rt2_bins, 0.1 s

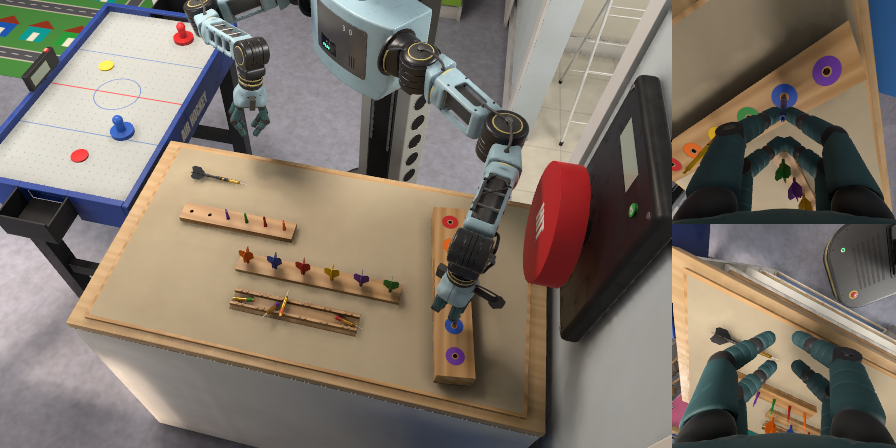R 392 -50 121, 19 0 -98, -88 44 -17, 16, tips 19 -16 131, 19 16 131, -19 16 131, -19 -16 131. L 357 665 123, -2 0 -100, 97 23 -2, 0, tips 19 7 131, 19 -9 132, -19 -5 130, -19 5 130. Base. Camera 870 920 1142, -37 -46 -81, -78 63 0

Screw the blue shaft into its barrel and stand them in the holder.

0 128 128 128 128 128 128 217 128 128 128 128 128 128 128 128 128 128 128 128 125 128 128 128 128 87 255 128 128 128 128 128 128 128 128 128 128 128 128 128 128 128
